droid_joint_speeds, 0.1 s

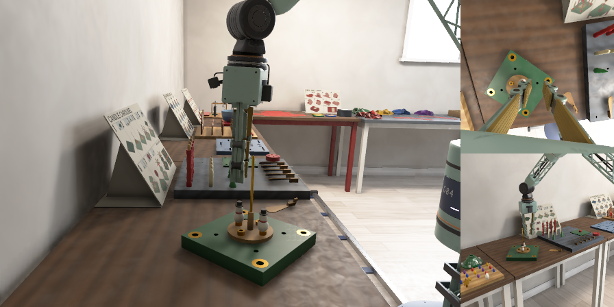R joints -17 45 89 -3 45 35, 862 248 159, 3 -3 -100, -27 -96 2, 34. Torso joints 149. Camera 917 1035 381, -4 -97 -22, -100 3 3

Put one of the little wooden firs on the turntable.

[0.30, -0.08, 0.15, 0.06, -0.08, -0.63, 0.81, 0.000]
